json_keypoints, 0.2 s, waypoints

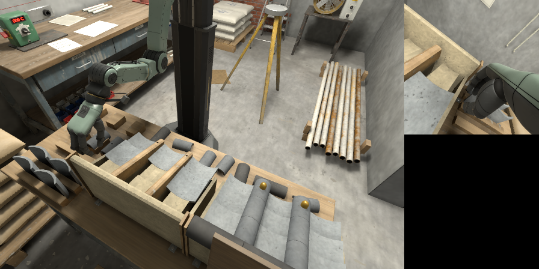R 697 145 183, 13 2 -99, 99 10 13, 30, tips 20 31 149, 31 81 150, 8 80 150, -13 49 80. Base. Camera 905 739 788, -59 -37 -72, -56 83 3
{"arm": {"points": [682.3, 143.1, 302.2, 672.7, 142.8, 180.0, 722.2, 147.8, 186.3], "thumb": [19.6, 31.2, 148.7], "index": [30.6, 80.5, 150.0], "middle": [8.0, 80.4, 149.5], "ring": [-13.4, 48.6, 79.9]}, "base": [0.0, 0.0, 0.000]}

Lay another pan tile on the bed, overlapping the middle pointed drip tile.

{"arm": {"points": [720.7, 106.8, 288.5, 705.7, 105.6, 166.9, 755.4, 110.7, 171.0], "thumb": [19.6, 31.8, 148.2], "index": [30.6, 80.7, 150.0], "middle": [8.0, 80.6, 149.6], "ring": [-13.3, 48.7, 79.9]}}
